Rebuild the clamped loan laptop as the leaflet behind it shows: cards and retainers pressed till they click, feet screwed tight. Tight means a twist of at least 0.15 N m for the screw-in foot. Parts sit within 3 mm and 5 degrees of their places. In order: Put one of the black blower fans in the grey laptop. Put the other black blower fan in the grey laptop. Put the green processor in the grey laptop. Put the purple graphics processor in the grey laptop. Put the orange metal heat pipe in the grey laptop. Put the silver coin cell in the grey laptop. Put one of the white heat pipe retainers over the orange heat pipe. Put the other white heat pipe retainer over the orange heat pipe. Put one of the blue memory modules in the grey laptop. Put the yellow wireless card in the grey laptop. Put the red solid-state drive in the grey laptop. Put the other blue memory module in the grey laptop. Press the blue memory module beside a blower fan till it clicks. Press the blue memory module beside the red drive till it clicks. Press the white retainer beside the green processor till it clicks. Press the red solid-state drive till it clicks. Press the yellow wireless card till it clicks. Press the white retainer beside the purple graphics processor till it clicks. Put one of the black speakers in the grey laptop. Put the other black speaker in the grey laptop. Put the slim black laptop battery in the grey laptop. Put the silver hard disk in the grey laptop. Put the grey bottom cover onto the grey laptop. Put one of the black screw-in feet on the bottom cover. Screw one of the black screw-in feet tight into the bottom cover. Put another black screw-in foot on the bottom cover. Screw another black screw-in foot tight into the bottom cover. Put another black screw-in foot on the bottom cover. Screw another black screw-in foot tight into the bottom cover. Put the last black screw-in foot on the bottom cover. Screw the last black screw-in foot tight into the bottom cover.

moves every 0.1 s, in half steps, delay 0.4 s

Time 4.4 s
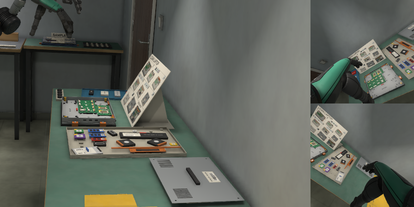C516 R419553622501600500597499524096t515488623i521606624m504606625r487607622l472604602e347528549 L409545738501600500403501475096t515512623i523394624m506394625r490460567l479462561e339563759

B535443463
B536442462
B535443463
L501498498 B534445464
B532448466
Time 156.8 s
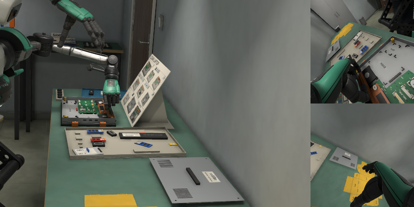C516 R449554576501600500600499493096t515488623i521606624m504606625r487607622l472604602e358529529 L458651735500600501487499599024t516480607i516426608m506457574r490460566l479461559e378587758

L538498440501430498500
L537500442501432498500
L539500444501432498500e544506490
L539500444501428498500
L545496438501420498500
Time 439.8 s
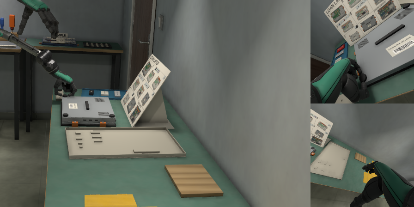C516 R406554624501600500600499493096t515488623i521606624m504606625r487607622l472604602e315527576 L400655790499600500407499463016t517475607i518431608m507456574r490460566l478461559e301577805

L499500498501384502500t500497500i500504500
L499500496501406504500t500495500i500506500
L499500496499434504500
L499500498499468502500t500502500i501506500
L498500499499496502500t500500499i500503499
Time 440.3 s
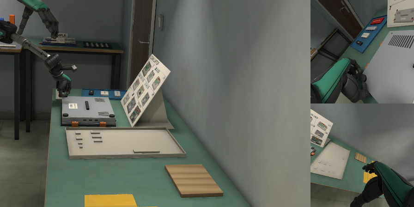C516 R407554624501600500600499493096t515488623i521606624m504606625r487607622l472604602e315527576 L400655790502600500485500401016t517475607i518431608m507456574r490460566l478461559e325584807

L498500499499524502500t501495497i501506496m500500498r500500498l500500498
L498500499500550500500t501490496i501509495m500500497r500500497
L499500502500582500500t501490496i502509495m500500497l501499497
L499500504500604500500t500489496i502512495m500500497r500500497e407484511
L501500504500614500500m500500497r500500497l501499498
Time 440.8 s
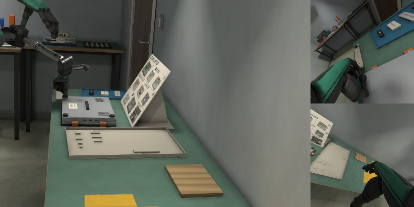C516 R407554624501600500600499494096t515488623i521606624m504606625r487607622l472604602e315527576 L400655790501600500534500406012t517473607i518437609m507456574r490460566l478461559e337587805

L501502504500616500500i502512494m500500497l500500498e387478497
L501502502500616500500m500500497r500500497l500500498
L501502502499612498500
L499502502501598498500m500500497r500499497l500499498
L499502502500582500500
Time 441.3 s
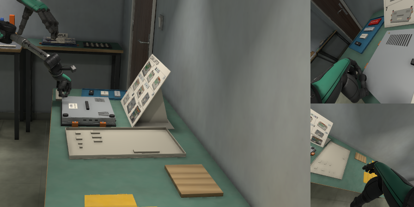C516 R406554624500600500600500493096t515488623i521606624m504606625r487607622l472604602e316529576 L400655790500600500460500408010t518471607i518437608m507456570r490460561l479460556e318583807

L499502502500574500500m500500497l500499498
L501502502498568499500m500499498r499499499
L501502502498564499500
L501502502498562499500
L501502502500564500500m500500499r500499499
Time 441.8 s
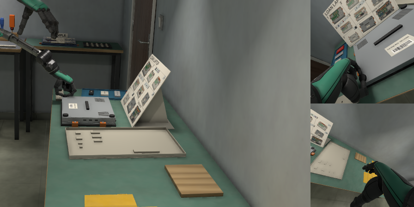C516 R406554624501600500600500493096t515488623i521606624m504606625r487607622l472604602e315527576 L400655790499600501404500473010t518471607i518436608m507456566r490459558l479459553e300576805

L501502502500574500500
L502502501498582499500
L502502501498592499500
L502502501498604499500
L502502501498614501500
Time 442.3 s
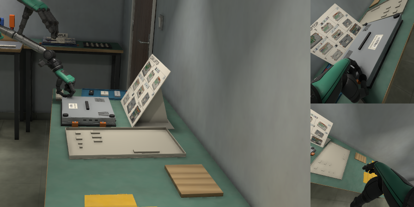C516 R407554624501600500600499493096t515488623i521606624m504606625r487607622l472604602e315527576 L401655790499600502408499539010t518471607i518436608m507455563r490458557l478458551e303575805

L502502499498616501500
L501502498499616502500
L501502498499618502500
L499502498499618502500
L499502498499616502500e574508479
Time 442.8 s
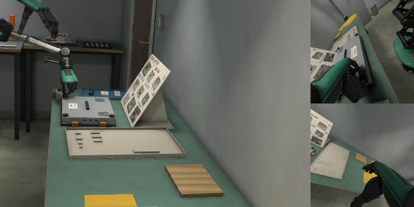C516 R406554624501600500600499493096t515488623i521606624m504606625r487607622l472604602e315527576 L401655790500600501472499596010t518471607i518436608m507455562r490458556l478458551e319582807

L498502499499604502500
L500500500499582502500
L500500500501552502500
hold
L500500500499506502500
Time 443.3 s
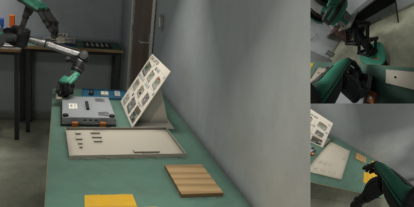C516 R407554624501600500600499493096t515488623i521606624m504606625r487607622l472604602e315527576 L401655789501600500571499570010t518471607i518436608m507455562r490458556l478458551e341587804

hold
L500500500500500500500
hold
hold
L500502500500498500500t500495498i501507497
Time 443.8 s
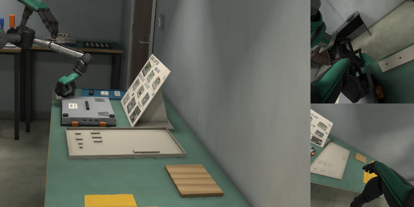C516 R407554624501600500600499494096t515488623i521606624m504606625r487607622l472604602e315528576 L401655789500600500593499536010t518471607i518436609m507455562r490458556l478458551e346587802

L500502500500496500500t500500499i500501500
L500502500500494500500t500501500i500499500
L502502501499488502500t500502500i500498500
L502500501500470500500t500503500i500497500
L502500499500450500500t500504500i500497500
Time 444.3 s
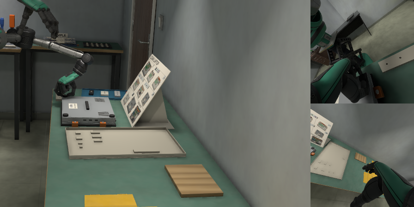C516 R407554624501600500600499493096t515488623i521606624m504606625r487607622l472604602e315528576 L401655789501600500593499536010t518471607i518436608m507455562r490458556l478458551e346587802

L502500501500422500500i499497500
L501498502500398500500t499501500m500501503r500501502l500501501
L499498504500386500500i500499499m500501507r500503503l500502504
L499498504499384498500t500499500m500502507r500501506l500501503
L499498504499386498500m500500506r500501504l501501506
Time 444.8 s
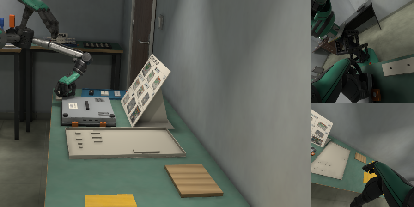C516 R407554624500600500600500493096t515488623i521606624m504606625r487607622l472604602e315528576 L401655789500600501579499562016t518475606i517433609m507455562r490458556l478458551e344588803

L499498502499386498500m500500505r500500503e400482509
L499498502501384498500r500500502l501501504
L499500502501386498500r500500502
L498498501499398498500m500500501r500500502e420478490
L496498501499412498500r500500502
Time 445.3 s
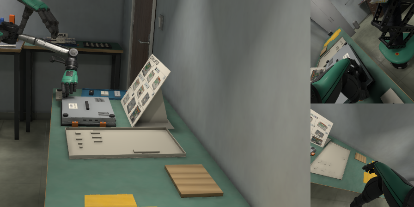C516 R407554624501600500600500493096t515488623i521606624m504606625r487607622l472604602e315528576 L401655790500600501487499599016t517475606i517431608m507457571r490460562l478460557e326584807

L498498501501420498500r500500502
L498500499500428500500
L499498498500436500500e485470494
L499498498500440500500e487492496
L498498499500438500500
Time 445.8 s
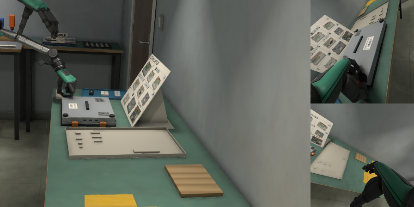C516 R406554624501600500600499493096t515488623i521606624m504606625r487607622l472604602e315528576 L401656791499600501413499548016t517474606i517431608m507457574r490460565l479461559e304578806

L498500499500432500500
L500500500501426498500
L502500501501418498500e523532508
L500500500500404500500
L498498499502390501500
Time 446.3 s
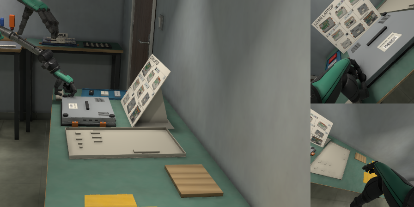C516 R407554624500600500600500493096t515488623i521606624m504606625r487607622l472604602e315528576 L400655790499600501400499491016t517474606i517431608m507457574r490460566l479461559e300573804

L498498499502384501500
L501500498502384501500
L499502498499384502500
L499500496499394502500t500496500i500504500
L499498496501416504500t500495500i501510500
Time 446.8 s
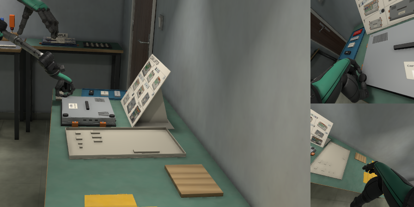C516 R406554624501600500600499493096t515488623i521606624m504606625r487607622l472604602e315528576 L400655790501600500442500418016t517474606i517431608m507457574r490460566l479461559e310580807

L499500498501444504500i500505500
L500500500499474502500t500502500i500502500
L498502499499502502500t501495497i501506496m500500499r500500499l500500499
L498502499499528502500t502486493i503514492m500500497r500500497l500500498
L499500502500556500500t503478489i504520488l501500497
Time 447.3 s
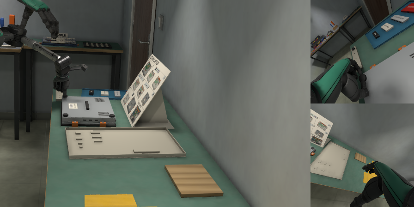C516 R407554624501600500600499493096t515488623i521606624m504606625r487607622l472604602e315528576 L400655790501600500524500403011t517472607i517435608m507457574r490460566l479461559e334587806

L501500502498586499500i504520488m500500497r500500497
L501502504500608500500t502477488i504522487m500500497r500500497l501499497
L501502502500616500500m500500497e391476505
L501502502500616500500m500500497r500500497l500500498
L501502502500616500500m500500497r500499497l500500498
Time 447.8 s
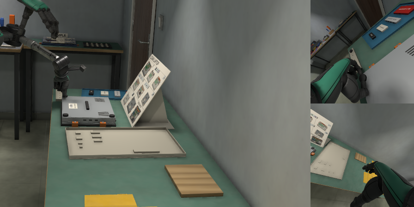C516 R407554624501600500600500494096t515488623i521606624m504606625r487607622l472604602e315528576 L400655790500600500506500400010t518471606i518437608m507457571r490460563l479461557e332586806

L501502502500610500500
L502504501500594500500i504522486m500500497r500499498l500499498
L500504500498580499500
L500504500498572499500
L502502501498564499500m500499499r499499499l500499499
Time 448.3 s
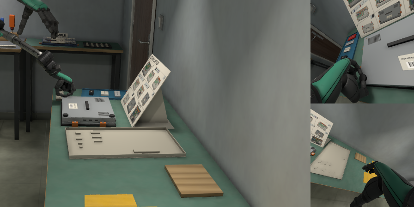C516 R406554624501600500600499493096t515488623i521606624m504606625r487607622l472604602e315528576 L400655790499600501416500445009t518471607i518437608m507457566r490460559l479460553e306579806

L501502502500560500500
L501502502500558500500
L501504502498562499500m500499499r500499499e504542507
L502504501498576499500
L502502501498588499500
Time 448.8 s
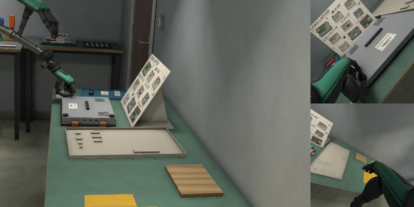C516 R407554624501600500600499493096t515488623i521606624m504606625r487607622l472604602e315528576 L401655790499600501401499512010t518471607i518437608m507456564r490459557l478459552e301571804

L502502499498600501500
L502502499499610502500
L501502498500616500500
L501502498498616501500
L501502498498616501500
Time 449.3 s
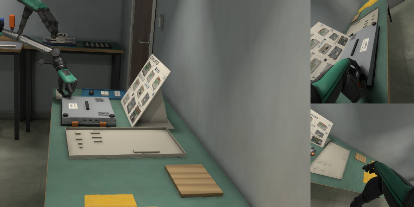C516 R406554624501600500600499493096t515488623i521606624m504606625r487607622l472604602e315528576 L401655790500600502425499566010t518471607i518436608m507455563r490458556l478459551e306579806

L501502498499616502500
L499502498501618502500e586510481
L498502499501616502500
L498502499499600502500
L500502500499576502500
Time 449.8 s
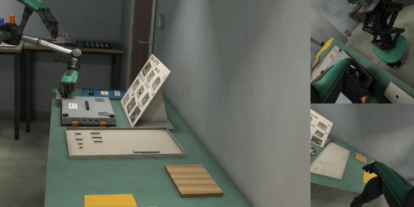C516 R407554624501600500600499493096t515488623i521606624m504606625r487607622l472604602e315528576 L401655789501600501519499598010t518471607i518436608m507455562r490458556l478459551e330585806

L500502500501546502500
hold
L502502501499504502500
hold
hold
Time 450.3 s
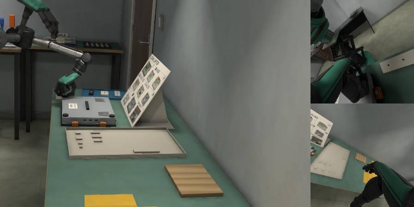C516 R406554624501600500600499494096t515488623i521606624m504606625r487607622l472604602e315528576 L401655789501600500592499539010t518471607i518436608m507455562r490458556l478459551e345587802

L500502500500498500500t502480489i504521487
L500502500500496500500t501490496i502510495
L502504501501492502500t500501500i500500501
L502504501501486502500i500499500
L502502501500470500500t500502500i500498500
L502502501500450500500t500503500i500498500
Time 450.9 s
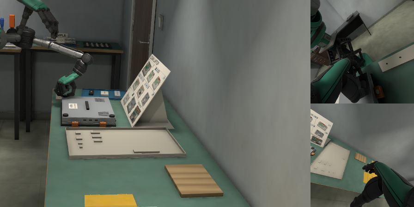C516 R406554624501600500600499493096t515488623i521606624m504606625r487607622l472604602e315528576 L401655789501600500593499536010t518471607i518437608m507455562r490458556l478459551e346587802

L502500501500422500500t500505500i500496500
L501498502498398499500t500503500i499496500
L501498502498388499500
L501498502500386500500i499498500
L499500502500386500500m500501502r500501501l500501501
